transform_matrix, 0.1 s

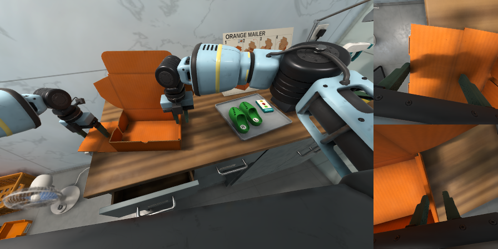R 524 -39 98, -1 -13 -99, -10 -99 13, 29. L 563 359 14, -2 -12 -99, -19 -97 13, 101. Base. Head -8 50. Camera 176 -10 482, 64 -9 -76, -14 -99 0
right matrix: 0.995 -0.103 -0.011 0.524 -0.103 -0.986 -0.134 -0.039 0.003 0.135 -0.991 0.098; gripper: 0.029
left matrix: 0.982 -0.189 -0.018 0.563 -0.190 -0.974 -0.125 0.359 0.006 0.126 -0.992 0.014; gripper: 0.101
base: 0.000 0.000 0.000
head: -0.139 0.872

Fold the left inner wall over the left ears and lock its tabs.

right matrix: 0.995 -0.102 -0.013 0.525 -0.103 -0.984 -0.142 -0.040 0.002 0.143 -0.990 0.087; gripper: 0.030
left matrix: 0.983 -0.167 0.080 0.565 -0.154 -0.977 -0.145 0.355 0.102 0.131 -0.986 0.017; gripper: 0.100
